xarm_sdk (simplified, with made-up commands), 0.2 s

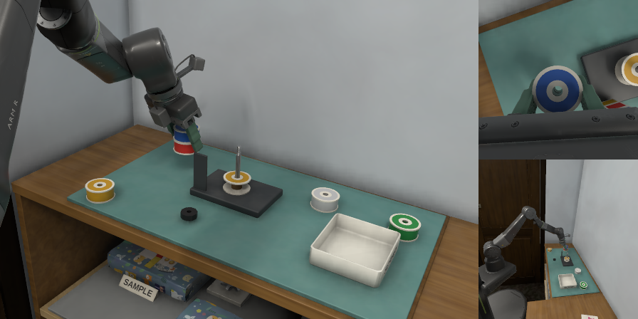R 604 -456 870, 15 -39 -91, -93 -37 0, 52. Base. Camera -321 -124 1311, 80 -40 -44, -42 -91 5
arm.set_servo_cartesian([604.0, -456.1, 870.2, -180.0, -24.6, -68.4])
arm.set_gripper_position(402)
base.move(0.0, 0.0, 0.0)

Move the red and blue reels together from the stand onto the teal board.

arm.set_servo_cartesian([616.1, -450.0, 834.8, -180.1, -24.5, -67.2])
arm.set_gripper_position(381)
base.move(-0.1, 0.1, 0.0)
